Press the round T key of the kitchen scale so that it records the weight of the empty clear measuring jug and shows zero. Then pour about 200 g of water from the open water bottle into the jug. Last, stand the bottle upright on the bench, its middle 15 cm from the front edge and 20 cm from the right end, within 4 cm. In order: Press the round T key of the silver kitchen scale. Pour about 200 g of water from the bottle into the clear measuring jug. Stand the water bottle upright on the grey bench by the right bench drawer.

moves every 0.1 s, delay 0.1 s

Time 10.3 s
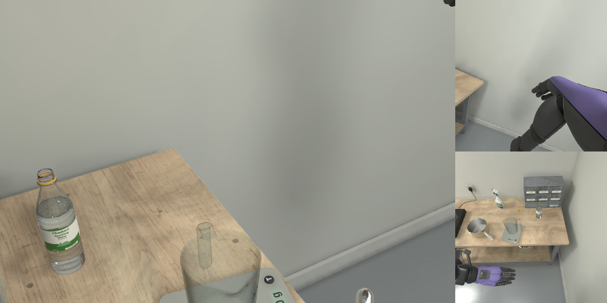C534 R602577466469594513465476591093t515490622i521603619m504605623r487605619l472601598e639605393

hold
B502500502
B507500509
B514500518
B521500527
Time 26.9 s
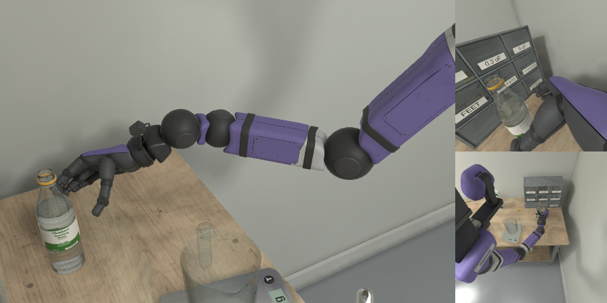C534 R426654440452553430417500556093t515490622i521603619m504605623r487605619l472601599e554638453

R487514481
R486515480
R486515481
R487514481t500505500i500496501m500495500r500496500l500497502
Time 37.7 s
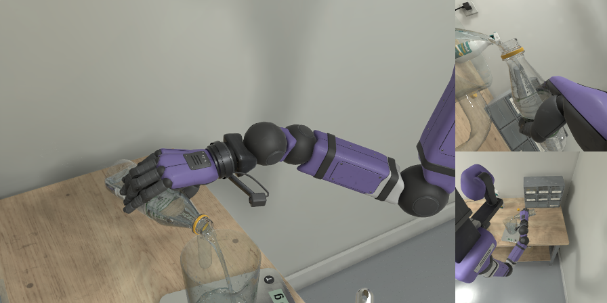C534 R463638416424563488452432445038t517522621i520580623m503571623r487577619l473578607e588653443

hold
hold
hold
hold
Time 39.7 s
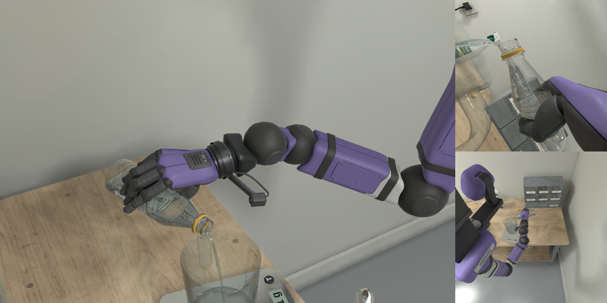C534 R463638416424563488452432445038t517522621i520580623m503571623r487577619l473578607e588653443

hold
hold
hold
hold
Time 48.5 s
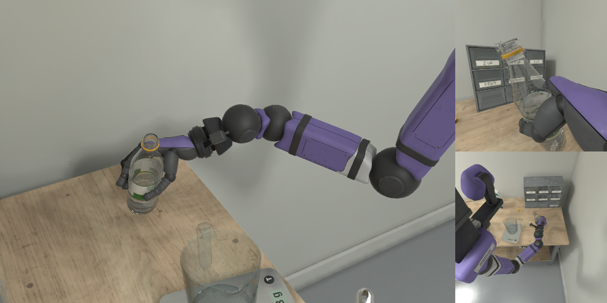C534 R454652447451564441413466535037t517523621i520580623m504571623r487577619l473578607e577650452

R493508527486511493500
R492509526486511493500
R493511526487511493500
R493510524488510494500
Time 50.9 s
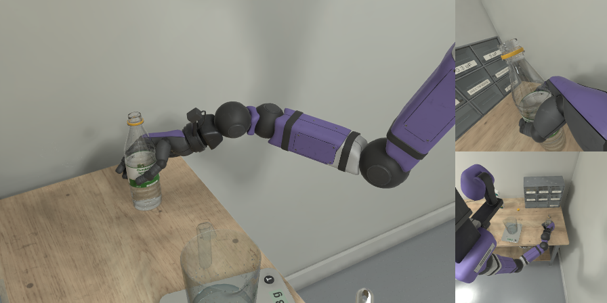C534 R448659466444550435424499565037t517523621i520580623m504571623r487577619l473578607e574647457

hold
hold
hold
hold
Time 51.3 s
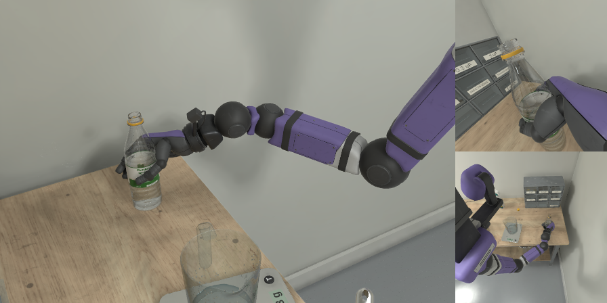C534 R448659466444550435424499565037t517523621i520580623m504571623r487577619l473578607e574647457

hold
hold
hold
hold
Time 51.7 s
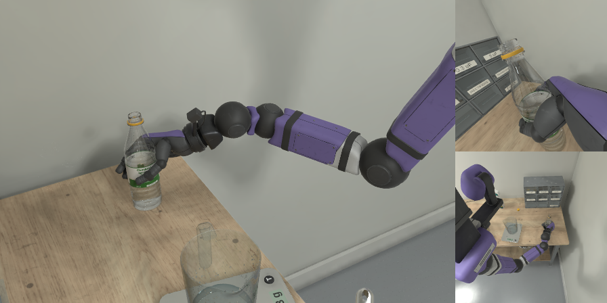C534 R448659466444550435424499565037t517523621i520580623m504571623r487577619l473578607e574647457

hold
hold
hold
hold
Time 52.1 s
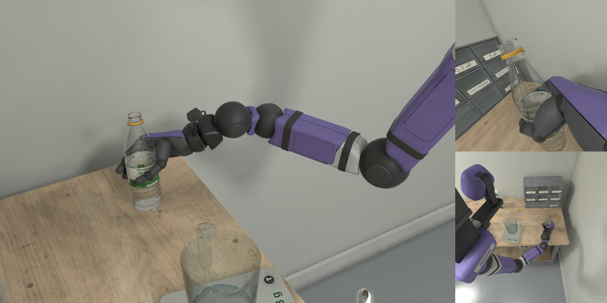C534 R448659466444550435424499565037t517523621i520580623m504571623r487577619l473578607e574647457

hold
hold
hold
hold
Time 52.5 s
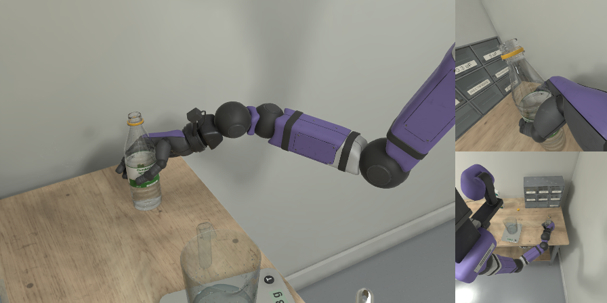C534 R448659466444550435424499565037t517523621i520580623m504571623r487577619l473578607e574647457

hold
hold
hold
hold
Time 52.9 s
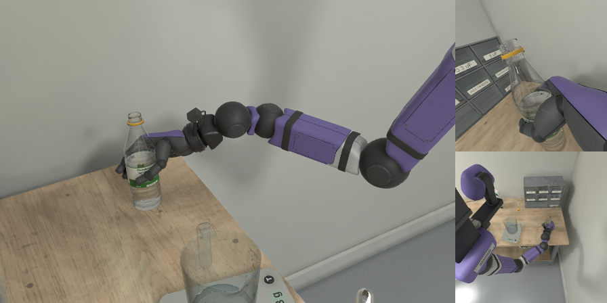C534 R448659466444550435424499565037t517523621i520580623m504571623r487577619l473578607e574647457

hold
hold
hold
hold
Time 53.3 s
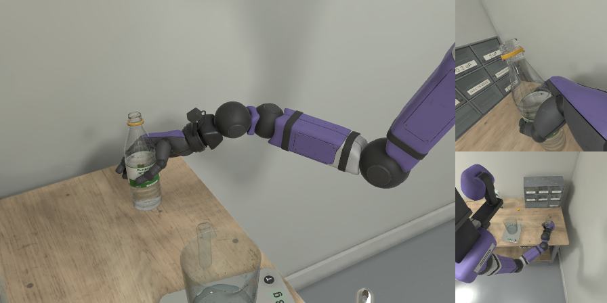C534 R448659466444550435424499565037t517523621i520580623m504571623r487577619l473578607e574647457

hold
hold
hold
hold
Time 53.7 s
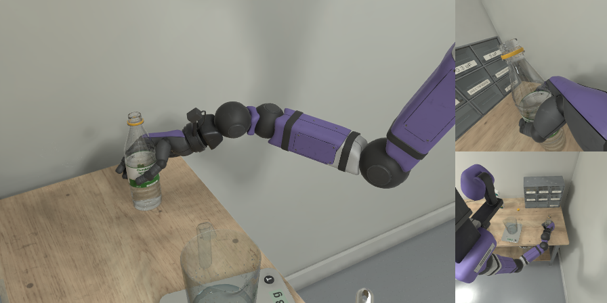C534 R448659466444550435424499565037t517523621i520580623m504571623r487577619l473578607e574647457

hold
hold
hold
hold
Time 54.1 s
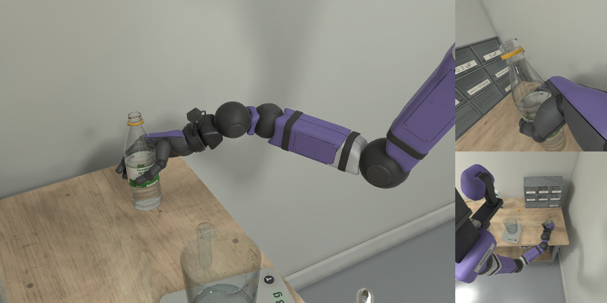C534 R448659466444550435424499565037t517523621i520580623m504571623r487577619l473578607e574647457

hold
hold
hold
hold
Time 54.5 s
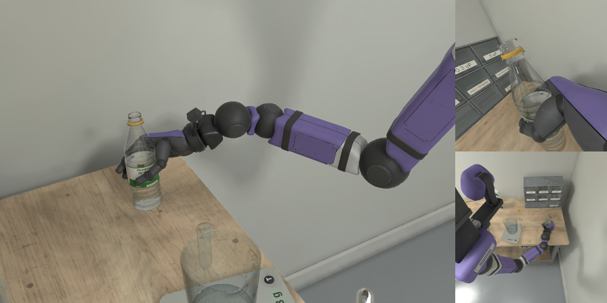C534 R448659466444550435424499565037t517523621i520580623m504571623r487577619l473578607e574647457

hold
hold
hold
hold
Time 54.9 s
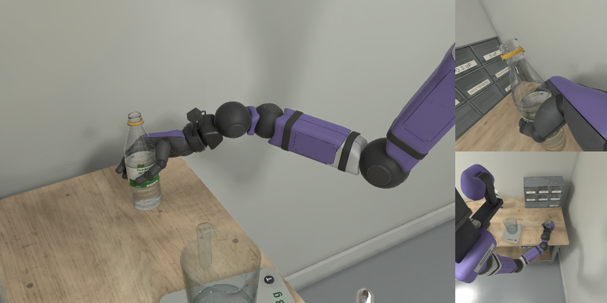C534 R448659466444550435424499565037t517523621i520580623m504571623r487577619l473578607e574647457

hold
hold
hold
hold
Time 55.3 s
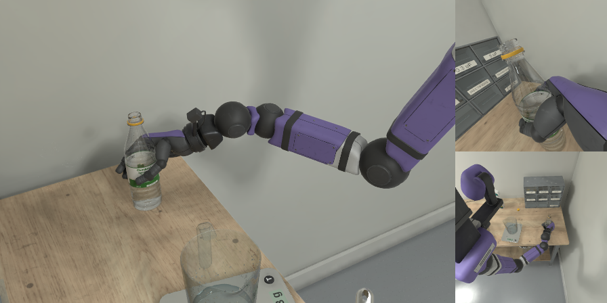C534 R448659466444550435424499565037t517523621i520580623m504571623r487577619l473578607e574647457

hold
R500500500
R500502500
R500506500
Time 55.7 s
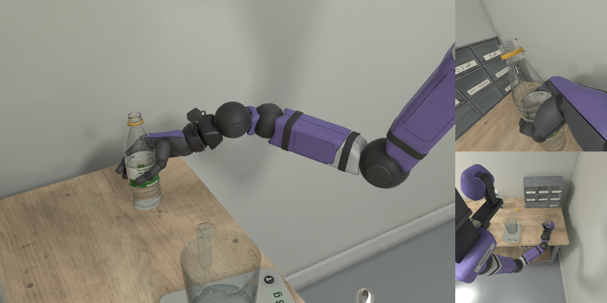C534 R448659466443550435424499565037t517523621i520580623m504571623r487577619l473578607e574647457

R500508499
R501509499500500501500
R500509499
R500508500
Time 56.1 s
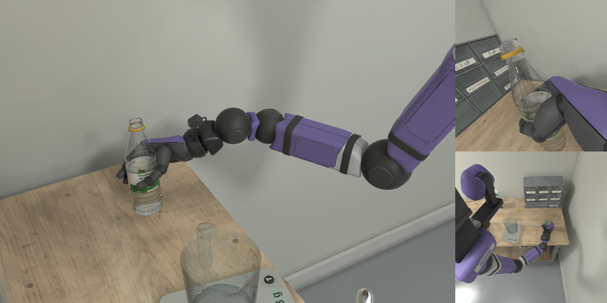C534 R448663466443550435424498565037t517523621i520580623m504571623r487577619l473578607e574648457

hold
R500501500501500500500
hold
hold
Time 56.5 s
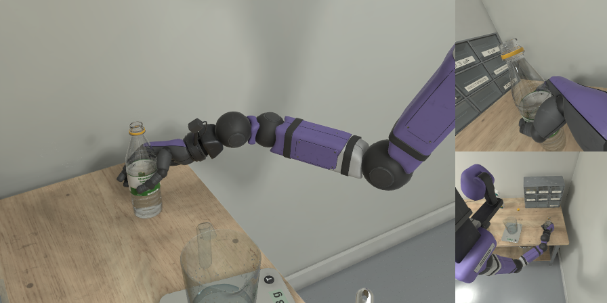C534 R448664466443550435424498565037t517523621i520580623m504571623r487577619l473578607e575648457

hold
hold
Rt500522494i500494500m500489497r500497500
Rt500507498i500498500m500496499r500499500
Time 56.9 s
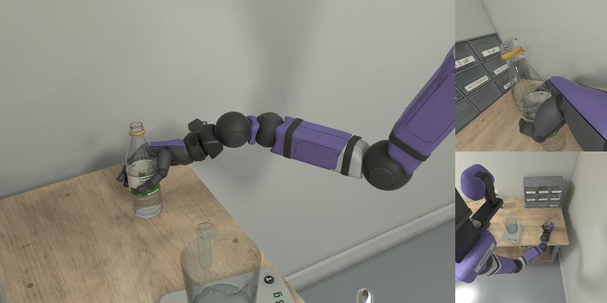C534 R448664466443550435424498565037t517523621i520579623m504571623r487577619l473578607e575648456

Rt500499500i500501500m500501500r500501500l500501500
Rt500499500i500503500m500502500r500502500l500502500
Rt500499500i500504500m500504500r500504500l500504499
Rt500499500i500504500m500504500r500505500l500505499
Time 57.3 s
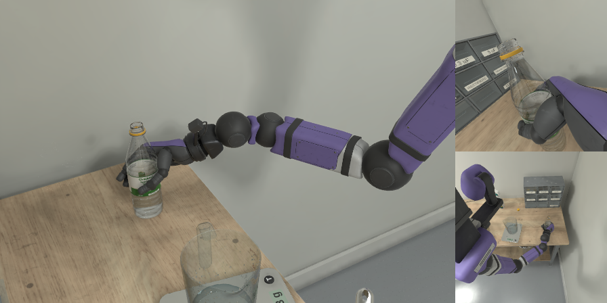C534 R448664466443550435424498565044t517518621i520583623m504573624r487578619l472579607e575648456

Rt499487500i500513498m500518499r500512500l500511497
Rt498476500i501521495m500524499r500517500l500514495
Rt497468498i501521494m500526499r501519501l499516493
Rt498474496i501512496
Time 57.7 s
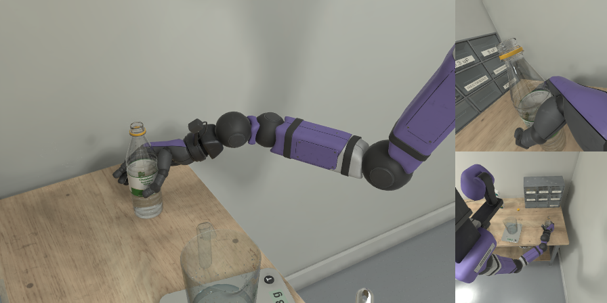C534 R448664466443550435424498565081t516500622i521600620m504593623r487593619l472592603e575648456

Rt499484497i500501500l499507496
Ri500496501r500504499
Rt500498500l500501499
Rt500505502i500498501
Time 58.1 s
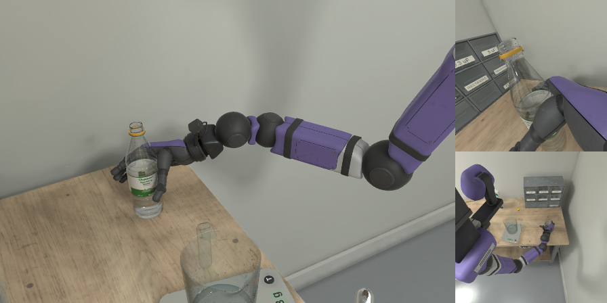C534 R448664466443550435424498565093t514479619i521604619m504605623r488604620l471602598e575648456

Rt500509503
Rt500509503l500499501
Rt500508502l501498501
Rt501506501l500499501
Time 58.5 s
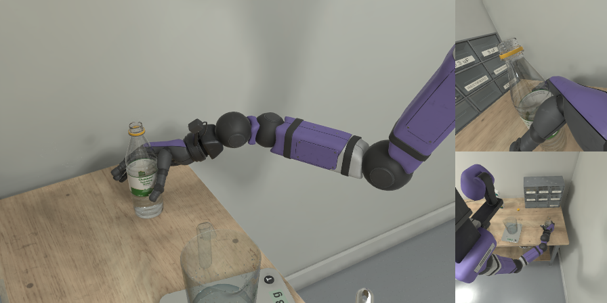C534 R448664466443550435424498565093t515488622i521603619m504605623r488605619l471601599e575648456

Rl500501499
R501499501
R504497504
R507494508t500499500
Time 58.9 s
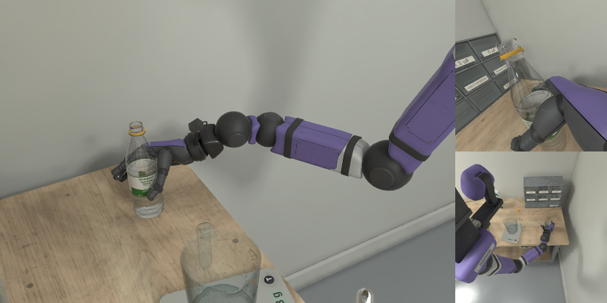C534 R449664466443550435424498565093t515493622i521603619m504605623r488605619l472602598e575648456

R512490515t500498500
R517485520
R520483523t500498500
R521482523
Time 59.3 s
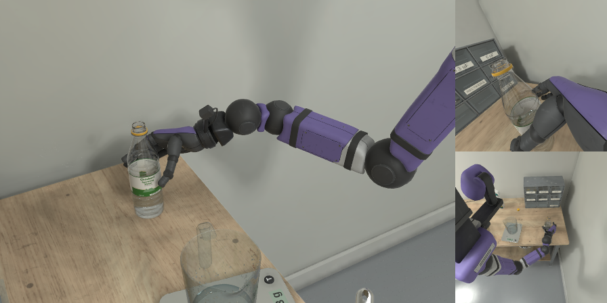C534 R455659473443550435424498565093t515491622i521603619m504605623r488605619l472602598e577648459

R523481525
R526480526
R526481525
R524483522
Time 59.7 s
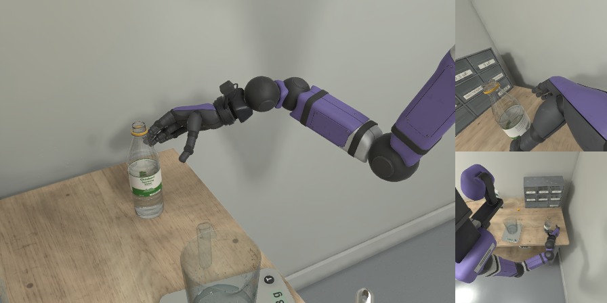C534 R465651483443550435424498565093t515490622i521603619m504605623r488605619l472602598e579648463

R517488516
R510493510
R504497504
hold
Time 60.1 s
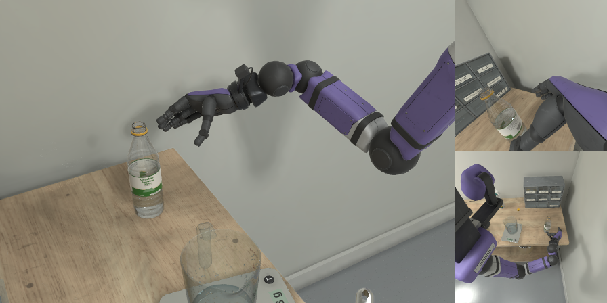C534 R472646489443550435424498565093t515490622i521603619m504605623r488605619l472602598e581647468

hold
hold
hold
hold
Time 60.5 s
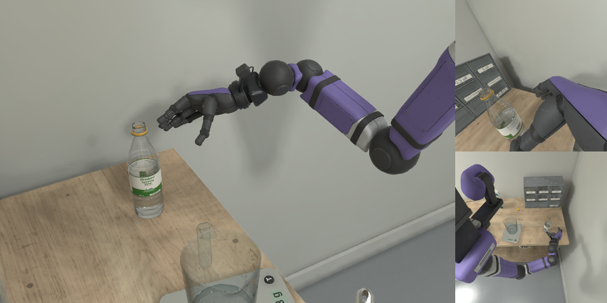C534 R472646489443550435424498565093t515490622i521603619m504605623r488605619l472602598e581647468

hold
hold
hold
hold
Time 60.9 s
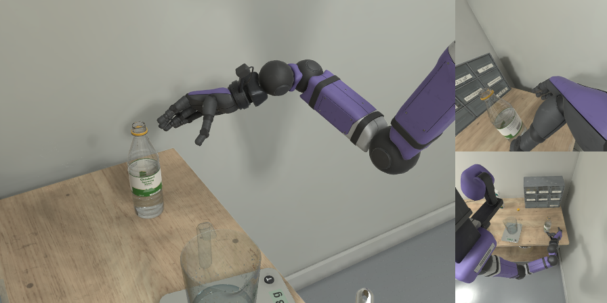C534 R472646489443550435424498565093t515490622i521603619m504605623r488605619l472602598e581647468

hold
hold
hold
hold
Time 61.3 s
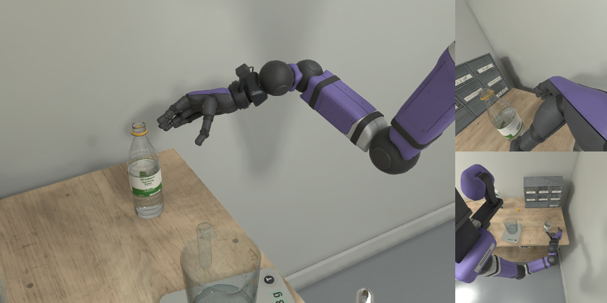C534 R472646489443550435424498565093t515490622i521603619m504605623r488605619l472602598e581647468

hold
hold
hold
hold
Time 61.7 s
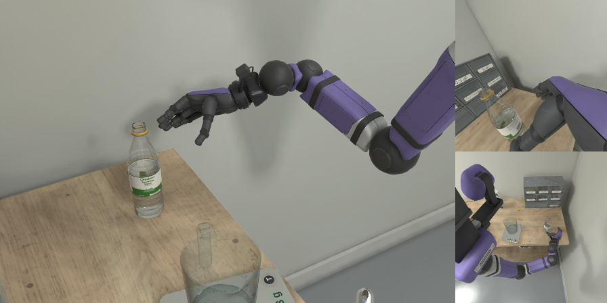C534 R472646489443550435424498565093t515490622i521603619m504605623r488605619l472602598e581647468

hold
hold
hold
hold
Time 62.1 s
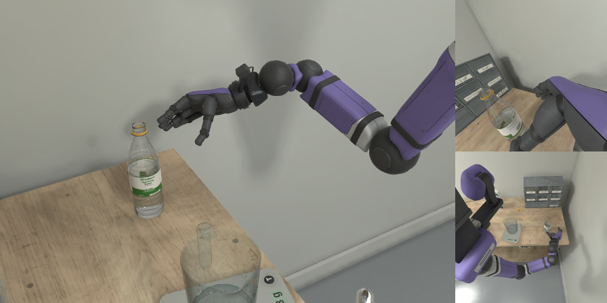C534 R472646489443550435424498565093t515490622i521603619m504605623r488605619l472602598e581647468

hold
hold
hold
hold
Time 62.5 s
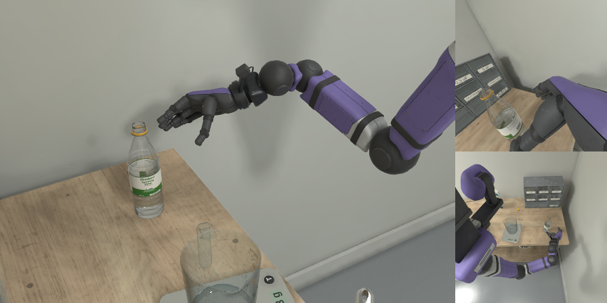C534 R472646489443550435424498565093t515490622i521603619m504605623r488605619l472602598e581647468

hold
hold
hold
hold
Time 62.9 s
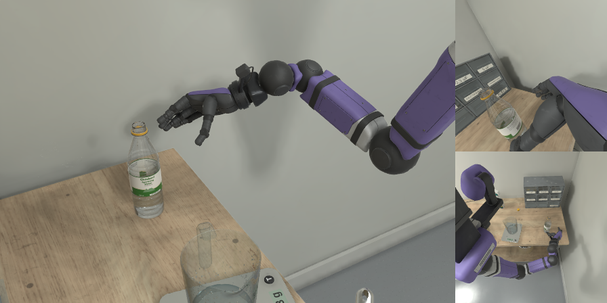C534 R472646489443550435424498565093t515490622i521603619m504605623r488605619l472602598e581647468

hold
hold
hold
hold
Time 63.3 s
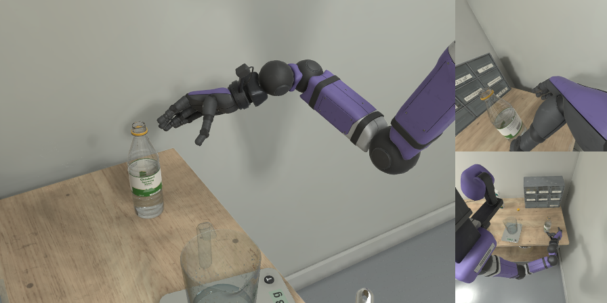C534 R472646489443550435424498565093t515490622i521603619m504605623r488605619l472602598e581647468

hold
hold
hold
hold
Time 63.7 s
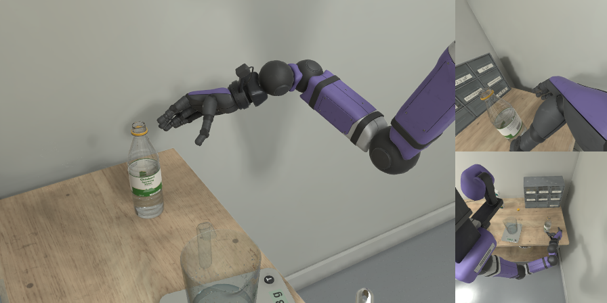C534 R472646489443550435424498565093t515490622i521603619m504605623r488605619l472602598e581647468

hold
hold
hold
hold
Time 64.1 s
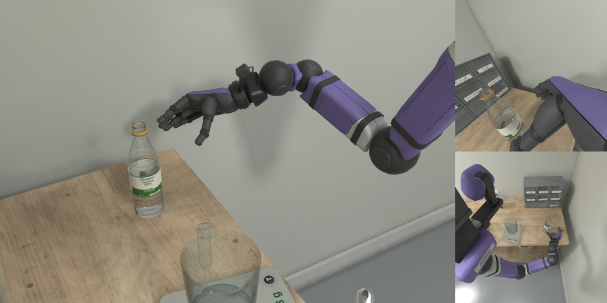C534 R472646489443550435424498565093t515490622i521603619m504605623r488605619l472602598e581647468

hold
hold
hold
hold
